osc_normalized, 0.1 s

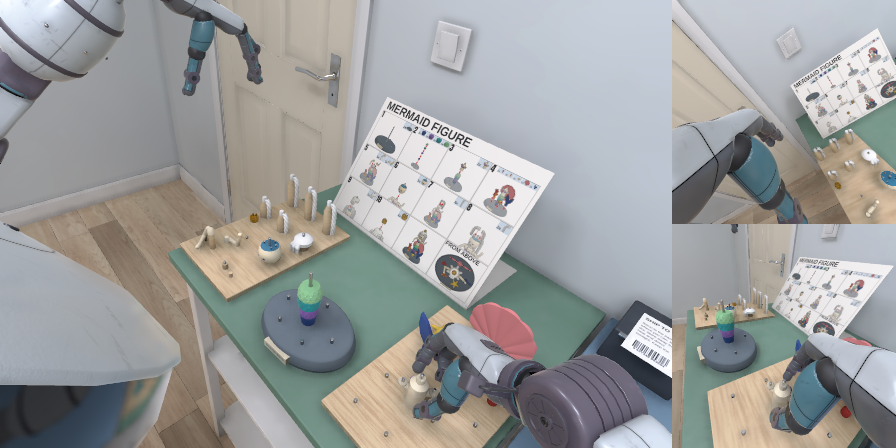R 600 -25 56, -24 32 -91, 77 64 3, 31, tips 22 22 153, 22 94 155, 9 54 93. L 636 562 330, 0 0 -100, -100 0 0, 119, tips 21 14 152, 30 -130 154, 6 -130 154. Camera 239 -167 609, 57 56 -60, 74 -67 8

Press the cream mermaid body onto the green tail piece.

[-0.001, 0.003, -0.013, 0.000, 0.000, 0.000, 0.49, 0.000, 0.009, 0.000, 0.000, -0.009, 0.000, 0.000, 0.000, 0.000, 0.000, 0.000, 0.000, 0.000, 0.000, 0.000, -1.00, 0.000, 0.000, 0.000, 0.000, 0.000, 0.000, 0.000, 0.000, 0.000]
